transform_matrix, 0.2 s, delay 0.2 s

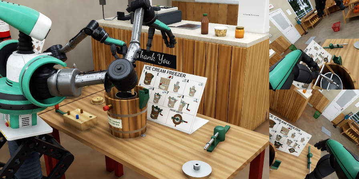R 555 -269 481, 0 0 -100, 100 0 0, 96, tips 15 -12 123, 21 106 124, 4 106 125, -13 107 122, -28 104 102. L 503 -48 379, 7 -23 -97, -86 48 -18, 0, tips 14 -38 124, 24 -50 125, 6 -55 125, -10 -43 56, -22 -41 51. Base. Camera -370 -1384 846, 54 76 -36, 81 -59 -4
right matrix: 0.000 1.000 -0.003 0.555 1.000 0.000 0.001 -0.269 0.001 -0.003 -1.000 0.481; gripper: 0.096; thumb: 0.015 -0.012 0.123; index: 0.021 0.106 0.124; middle: 0.004 0.106 0.125; ring: -0.013 0.107 0.122; little: -0.028 0.104 0.102
left matrix: -0.505 -0.860 0.069 0.503 -0.847 0.478 -0.234 -0.048 0.169 -0.177 -0.970 0.379; gripper: 0.000; thumb: 0.014 -0.038 0.124; index: 0.024 -0.050 0.125; middle: 0.006 -0.055 0.125; ring: -0.010 -0.043 0.056; little: -0.022 -0.041 0.051
base: 0.000 0.000 0.000

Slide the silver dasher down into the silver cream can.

right matrix: 0.000 1.000 -0.002 0.554 1.000 0.000 0.001 -0.269 0.001 -0.002 -1.000 0.482
left matrix: -0.504 -0.861 0.070 0.502 -0.847 0.477 -0.234 -0.042 0.168 -0.177 -0.970 0.372; thumb: 0.014 -0.046 0.121; index: 0.024 -0.049 0.124; middle: 0.005 -0.050 0.123
